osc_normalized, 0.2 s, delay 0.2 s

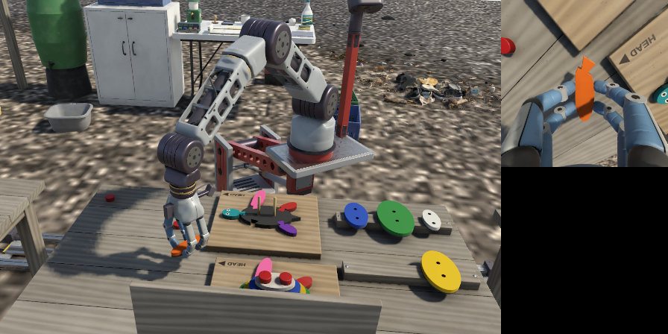R 636 -588 69, 1 -1 -100, 95 33 1, 24, tips 18 -19 146, 18 21 146, -18 19 146, -18 -20 146. Camera 1434 -826 752, -77 40 -49, 45 89 2

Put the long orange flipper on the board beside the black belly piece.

[-0.005, 0.327, -0.001, -0.014, -0.004, 0.390, 0.86, 0.000, 0.000, 0.000, 0.000, 0.000, 0.000, 0.000, 0.000, 0.000, 0.000, 0.000, 0.000]
